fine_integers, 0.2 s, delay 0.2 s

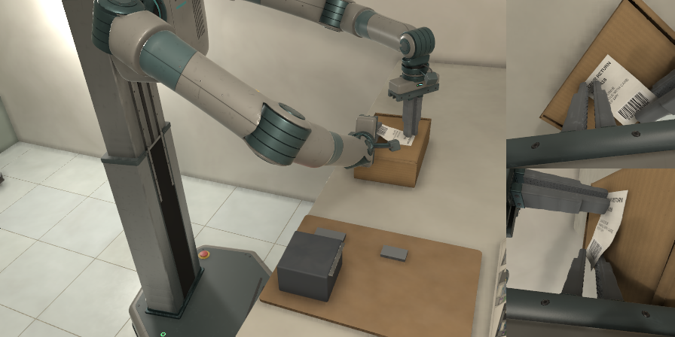R 593 117 98, 13 95 -29, -4 -29 -96, 16. L 686 132 89, 1 -1 -100, -80 -60 0, 10. Base. Camera 678 -1174 843, -29 78 -55, 96 28 -10
59251,11672,9816,-18592,1248,-992,1637,68551,13153,8944,28117,-13961,215,1027,0,0,0

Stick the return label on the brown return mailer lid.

58649,6114,10147,-18595,1261,-966,1637,68540,13170,8445,28131,-13955,147,1040,2,2,1
